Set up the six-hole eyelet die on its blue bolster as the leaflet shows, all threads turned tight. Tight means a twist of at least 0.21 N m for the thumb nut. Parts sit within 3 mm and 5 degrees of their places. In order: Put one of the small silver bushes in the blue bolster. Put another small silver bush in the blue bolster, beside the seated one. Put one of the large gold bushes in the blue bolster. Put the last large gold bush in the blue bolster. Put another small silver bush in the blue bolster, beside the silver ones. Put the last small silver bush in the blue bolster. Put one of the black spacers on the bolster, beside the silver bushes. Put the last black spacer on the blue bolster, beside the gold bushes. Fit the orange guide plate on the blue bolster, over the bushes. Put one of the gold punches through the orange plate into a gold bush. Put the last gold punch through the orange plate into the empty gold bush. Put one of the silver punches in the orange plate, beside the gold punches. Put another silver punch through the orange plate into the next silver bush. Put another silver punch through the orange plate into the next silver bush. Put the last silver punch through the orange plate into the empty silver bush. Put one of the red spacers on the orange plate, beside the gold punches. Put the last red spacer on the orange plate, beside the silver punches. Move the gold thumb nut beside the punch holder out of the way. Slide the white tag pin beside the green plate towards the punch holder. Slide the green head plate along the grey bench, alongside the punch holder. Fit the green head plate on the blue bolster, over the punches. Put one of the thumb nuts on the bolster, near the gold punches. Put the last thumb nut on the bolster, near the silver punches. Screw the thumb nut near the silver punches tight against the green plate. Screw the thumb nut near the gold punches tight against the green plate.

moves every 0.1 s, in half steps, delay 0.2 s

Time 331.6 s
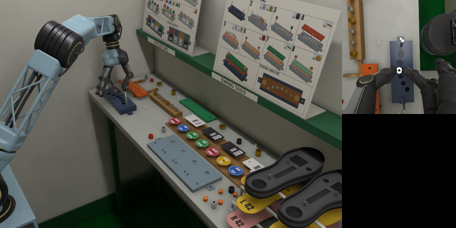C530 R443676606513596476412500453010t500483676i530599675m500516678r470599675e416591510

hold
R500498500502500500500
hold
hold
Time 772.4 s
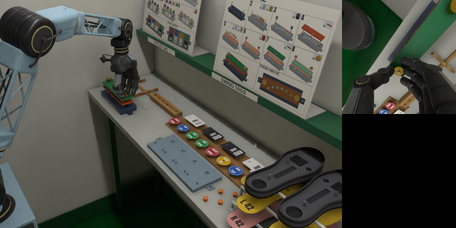C530 R451671588500600500539500592021t500476675i530514677m500520678r470515676e403573487

R501512504500504502500t500514495
R501512504500504502500
R501512504500504500500t500516494i500498499m500490497r500498499
R499512504500504500500
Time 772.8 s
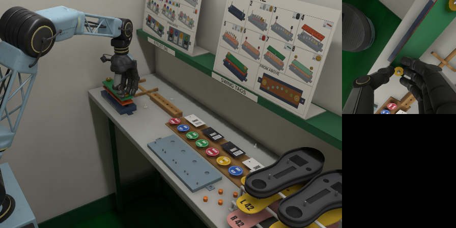C530 R451671588500600500541500591021t500477675i530512676m500520678r470513676e403573487

R501512504500504500500
R501510504500504500500t500517494i500498500m500489497
R501510504500508500500
R501510504500524500500t500519493m500488496r500498499
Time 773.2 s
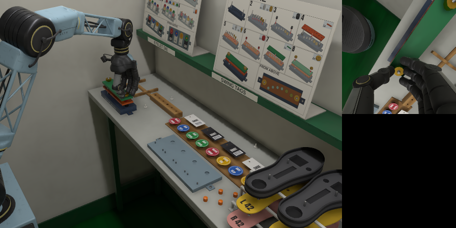C530 R451671588500600500544500590020t500477675i530511675m500520678r470512675e403573487

R501510504500542500500
R501510504500554500500t500520492i500499499m500487496r500498499
R503510505500558500500
R503510505500560500500t500520492i500498499m500485496r500498500e496500507
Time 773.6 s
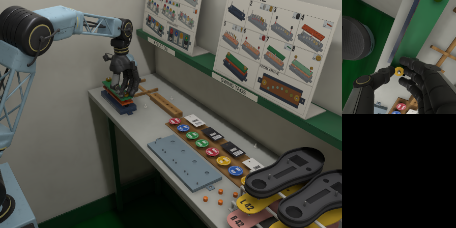C530 R451671588500600500561500579020t500478675i530509675m500521678r470510675e402573488

R504510503500560500500
R504510503500560500500
R504510503500560500500
R504510501500560500500
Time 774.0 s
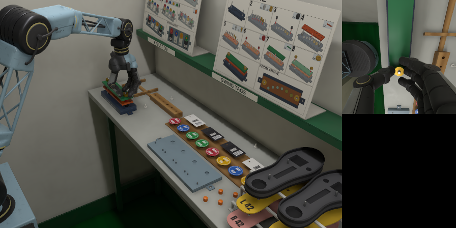C530 R451671588500600500588500547020t500478675i530508674m500521678r470509674e400572489

R504510501500560500500
R504510501500560502500
R504510501500560502500
R504510501500562502500m500483495
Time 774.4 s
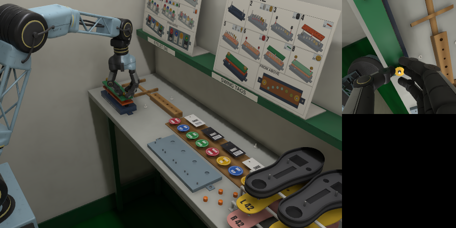C530 R451671588501600500599499513020t500479675i530507674m500522678r470508674e397572490

R502512498500562500500
R504512499500562500500
R502510498500558502500m500484495
R503510496500554502500
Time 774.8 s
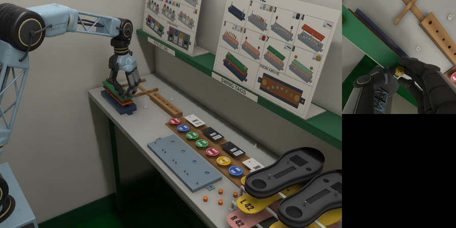C530 R451671588501600501594500466020t500479675i530507674m500522678r470508674e395571492

R503510496500544502500
R503512496500526502500
hold
hold
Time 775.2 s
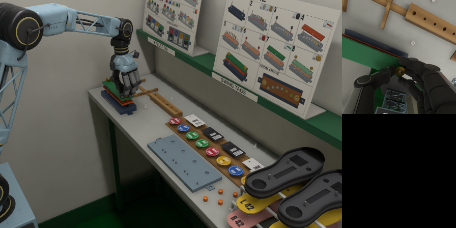C530 R451671589500600501578500437021t500480675i530507674m500523678r470508674e393571493

R501510494498518502500
R501510494500534502500
R499510494500542502500i500499500m500480494r500499500
R498510491500540500500
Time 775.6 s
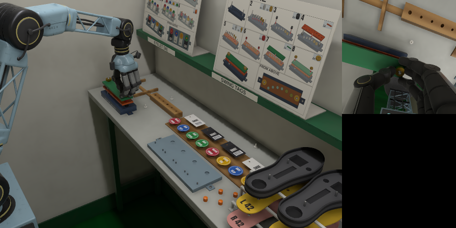C530 R452671589500600500572500431020t500480674i530507674m500523678r470508674e393571494

R497510493498528500500e500500498
hold
R501508494
Rt500517494m500478493
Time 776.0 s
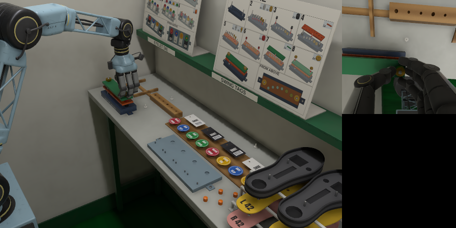C530 R451671589501600500555500416020t500481674i530506674m500524679r470508674e392571494

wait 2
R499508494500516502500
R499508494500532502500
R501508494500542500500t500515494
R501508494498540500500
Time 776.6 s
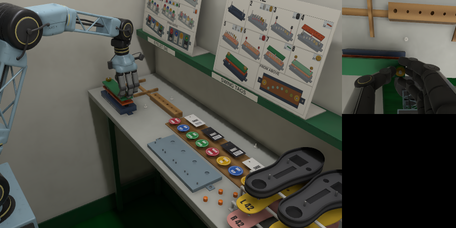C530 R451671589500600501551500414020t500481674i530506674m500524679r470507674e392571494

R501508494498526500500
Rt500514495i500501500r500501500
hold
hold
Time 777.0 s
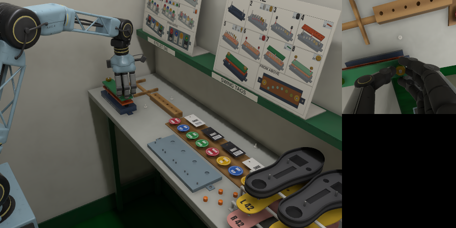C530 R451671589500600500529500404020t500481674i530506674m500524680r470507674e390571495

R503508496500518500500
R503508496500536500500
R501508496498544500500
R501508496498542502500
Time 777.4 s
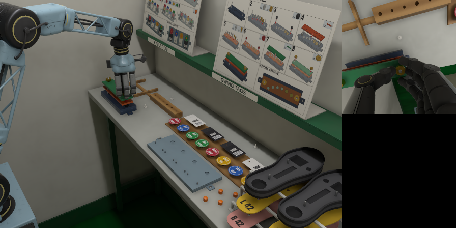C530 R451671589500600501525501403020t500481675i530507674m500524680r470508674e390571495

R503510496500528502500
Rm500478492
R501510496
Rt500515494m500476491
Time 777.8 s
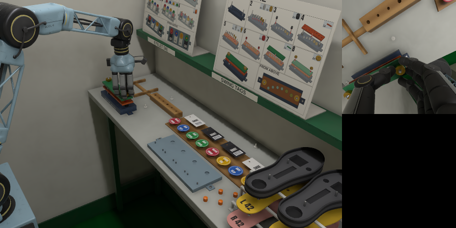C530 R451671589500600500501500400024t500480675i530507674m500527681r470508674e389571496

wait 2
R500506498t500508497m500487496
R500502500t500501500m500500501
R500500500t500499500i500501500m500501500r500501500
Rm500501500
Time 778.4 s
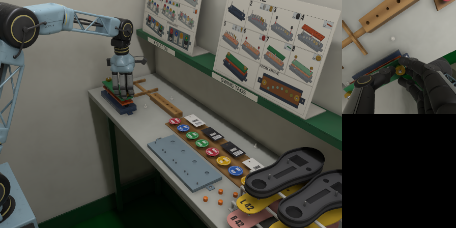C530 R451671589500600500500500400024t500479675i530507674m500527681r470508674e389571496

R500498498500502500500t500499500i500502500m500501499r500502500
R500496498t500499500i500502500m500502500r500502500
Rt500495500i500506501m500505500r500506501
Rt500490500i500515503m500505499r500514503
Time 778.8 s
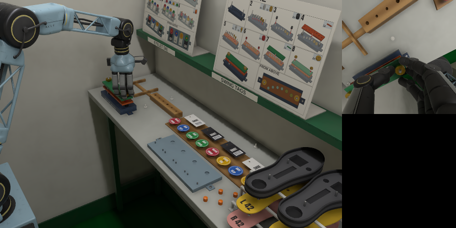C530 R451671589500600500499500400027t500477676i530509674m500528681r470510674e389571496

Rt500490500i500516503m500501498r500515503
Rt500495500i500513503m500498498r500512502
Rt500499500i500508501r500507501
R500496500t500499500i500505501m500499499r500505501
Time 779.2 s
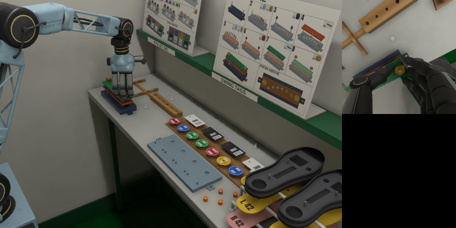C530 R451670588500600500499500400039t500469676i530522677m500531679r470523677e389571496

R500482500t500496500i500507500m500503499r500507500
R499464496t500493500i500509500m500507499r500509500
R488446477t500490500i500511500m500510500r500511500
R479434455t500489500i500512500m500511500r500512500
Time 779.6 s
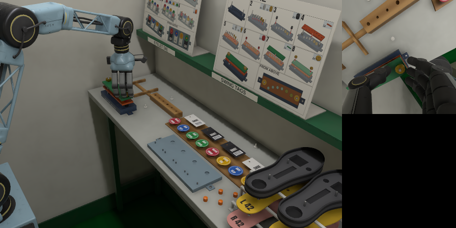C530 R451668589500600500499500400041t500467676i530530678m500531678r470530678e389571496

R475416434t500488500i500512500m500512500r500512500
R479406424t500488500i500512500m500512500r500512500
R485410427t500491500
R488422438
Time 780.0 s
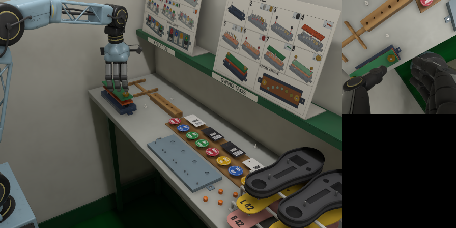C530 R447653579500600501498501400066t500455676i530544678m500544678r470544678e382566487

R493446458
R496464473
R499484487
hold
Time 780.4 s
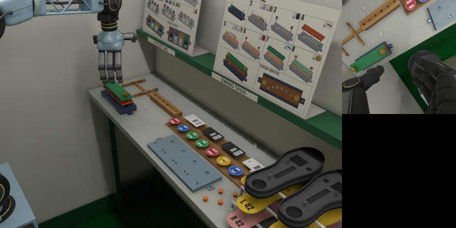C530 R445639568500600501499501400079t500448676i530550678m500550678r470550678e374562476

R500500498
hold
hold
hold
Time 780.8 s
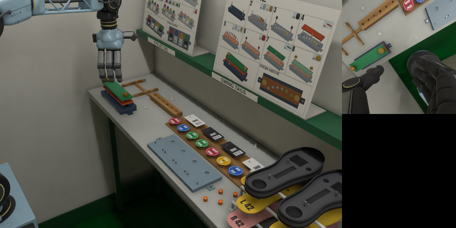C530 R445638566500600500499500400079t500448676i530550678m500550678r470550678e374562475

hold
hold
hold
hold
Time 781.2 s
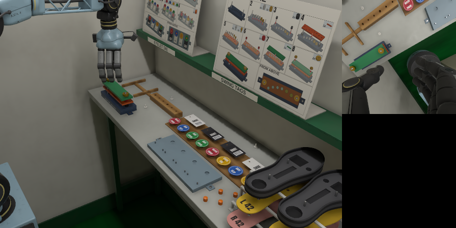C530 R445638566500600500499500400079t500448676i530550678m500550678r470550678e374562475

hold
hold
hold
hold
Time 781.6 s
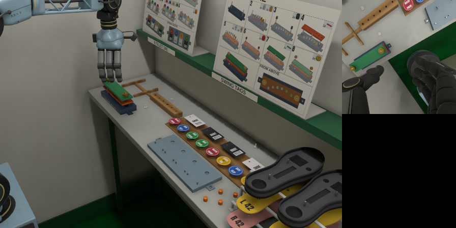C530 R445638566500600500499500400079t500448676i530550678m500550678r470550678e374562475

done
